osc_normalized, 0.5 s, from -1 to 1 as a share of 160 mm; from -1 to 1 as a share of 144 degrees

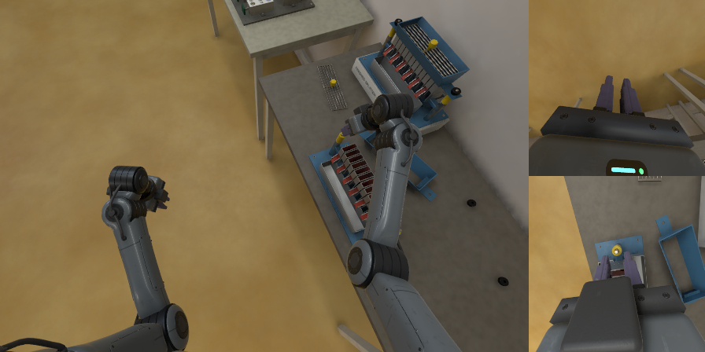R 671 -194 205, 30 17 -94, 50 -87 0, 26. L 361 370 107, 0 0 -100, 100 0 0, 17. Base. Camera 215 9 867, 36 6 -93, 16 -99 0

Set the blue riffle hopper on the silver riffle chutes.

[-0.003, -0.002, 0.020, 0.000, 0.000, 0.000, 0.44, 0.000, 0.000, 0.000, 0.000, 0.000, 0.000, 0.64, 0.003, 0.003, -0.001]
